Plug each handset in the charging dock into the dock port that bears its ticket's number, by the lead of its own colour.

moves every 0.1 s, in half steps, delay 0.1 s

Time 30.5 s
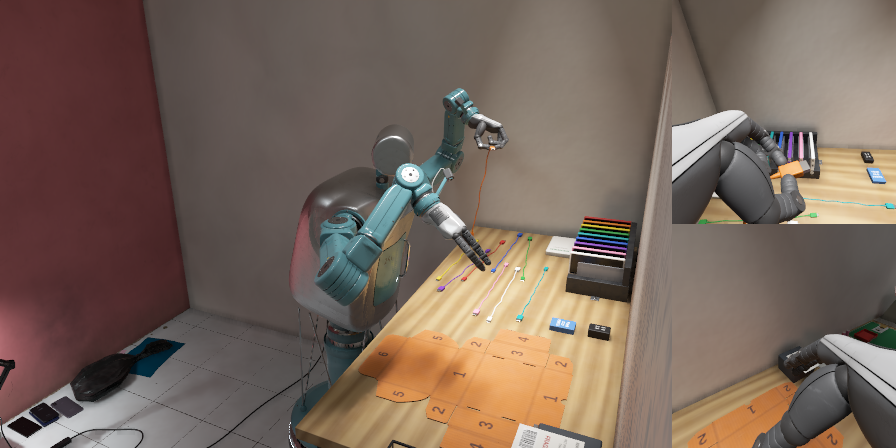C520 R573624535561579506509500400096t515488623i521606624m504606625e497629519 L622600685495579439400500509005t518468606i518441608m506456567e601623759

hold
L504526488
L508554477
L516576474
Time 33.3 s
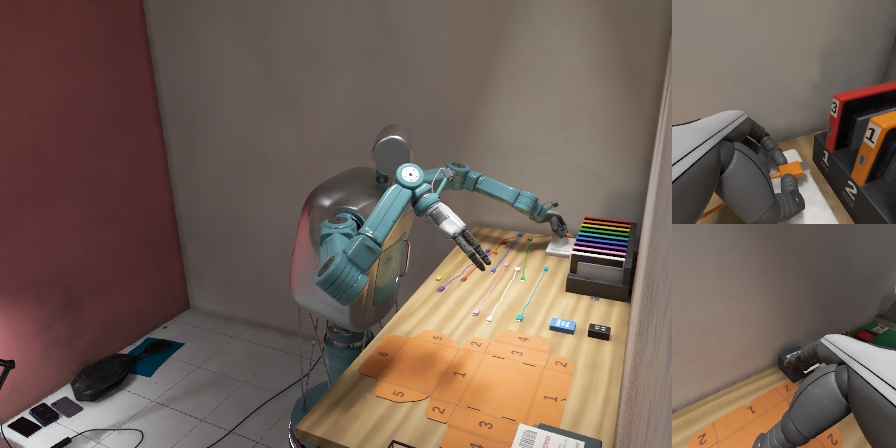C520 R573623535561579506509500400096t515488623i521606624m504606625e497629519 L704693720553579470451500413004t518468606i518441608m506456565e608639754

L514518494t499499499i500504498
Lt499500499i500503498m500500501
L503502499m500500502
hold
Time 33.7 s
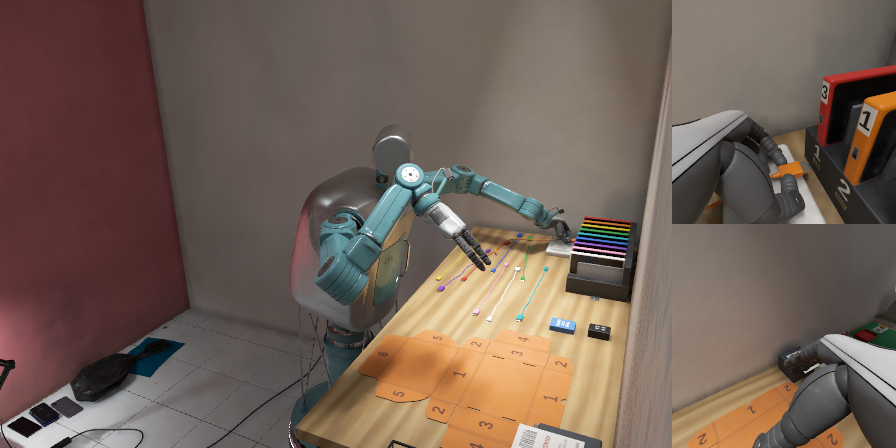C520 R573623535561579506509500400096t515488623i521606624m504606625e497629519 L707698719554579470451500413004t518468606i518441608m506456565e611641750

Lm500500502
hold
hold
hold
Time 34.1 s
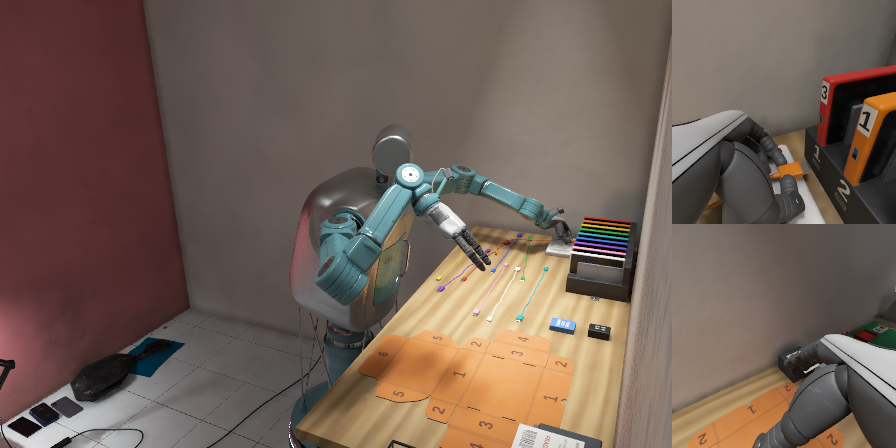C520 R573623535561579506509500400096t515488623i521606624m504606625e497629519 L707697719554579470452500413005t517468606i518441608m506456567e611641750

hold
hold
hold
hold
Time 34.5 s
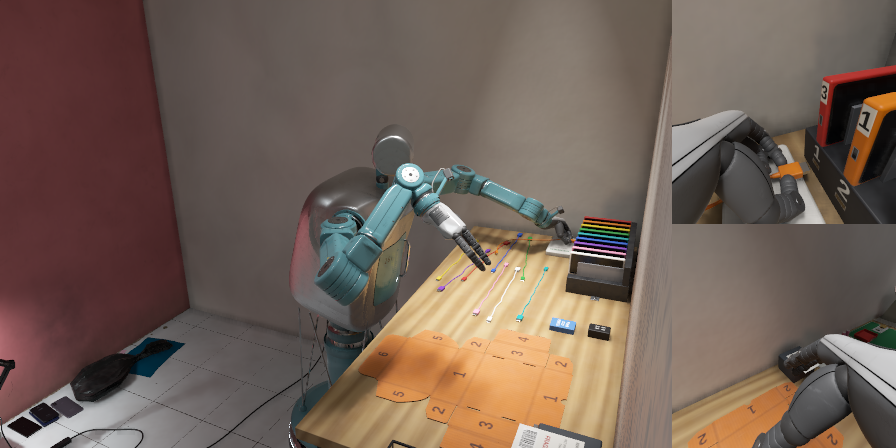C520 R573623535561579506509500400096t515488623i521606624m504606625e497629519 L707697719554579470452500413005t517468606i518441608m506456567e611641750

hold
hold
hold
hold
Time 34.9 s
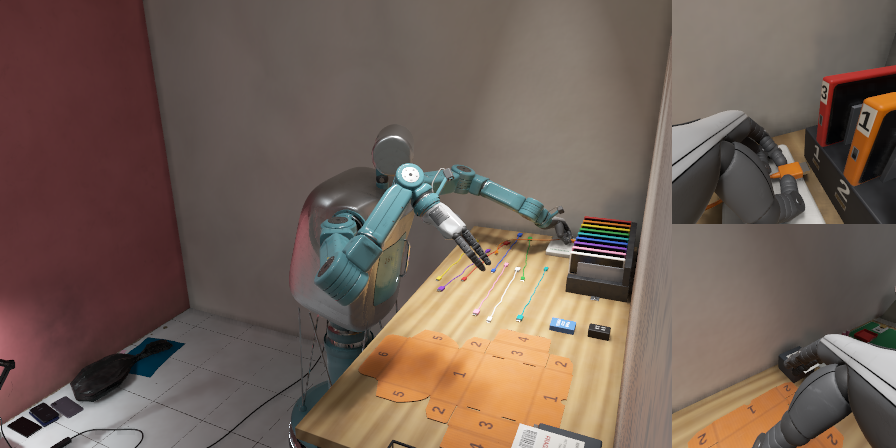C520 R573623535561579506509500400096t515488623i521606624m504606625e497629519 L707697719554579470452500413005t517468606i518441608m506456567e611641750

hold
hold
hold
hold
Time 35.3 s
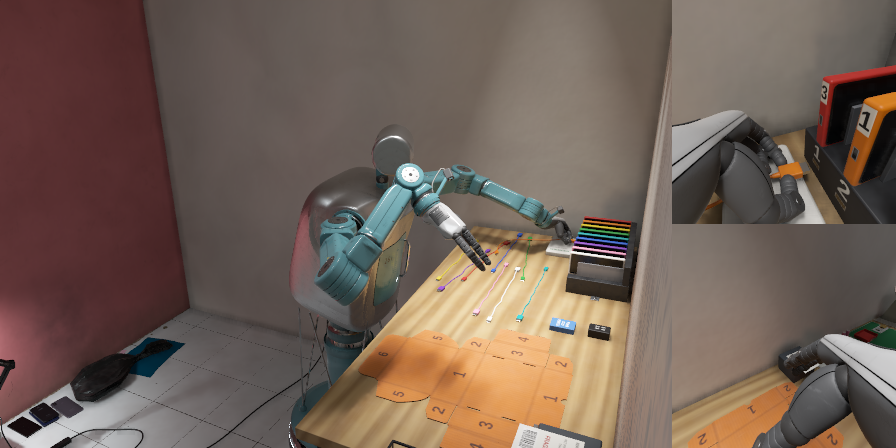C520 R573623535561579506509500400096t515488623i521606624m504606625e497629519 L707697719554579470452500413005t517468606i518441608m506456567e611641750

hold
hold
hold
hold
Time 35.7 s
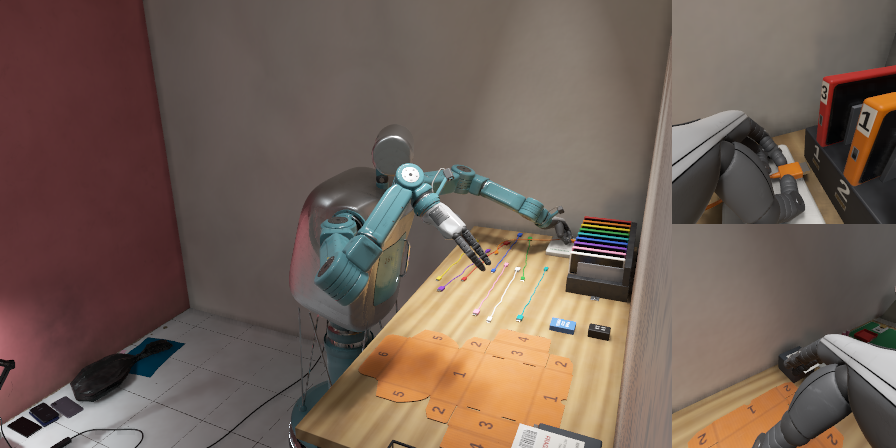C520 R573623535561579506509500400096t515488623i521606624m504606625e497629519 L707697719554579470452500413005t517468606i518441608m506456567e611641750

hold
hold
hold
hold
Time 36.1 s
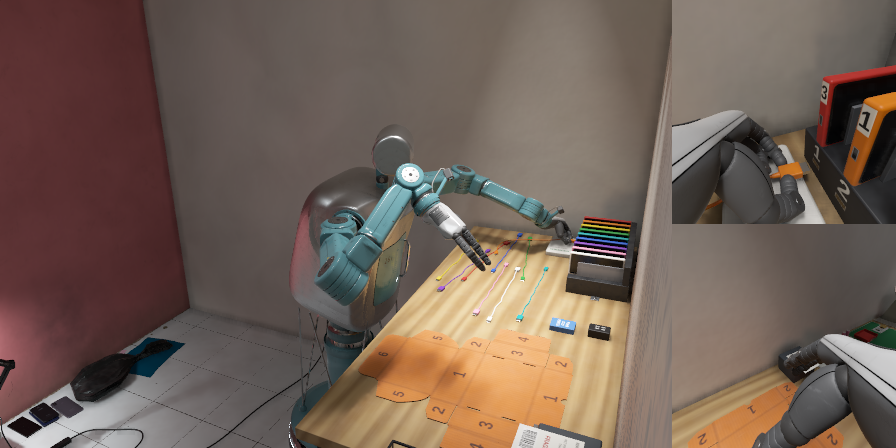C520 R573623535561579506509500400096t515488623i521606624m504606625e497629519 L707697719554579470452500413005t517468606i518441608m506456567e611641750

hold
hold
hold
hold
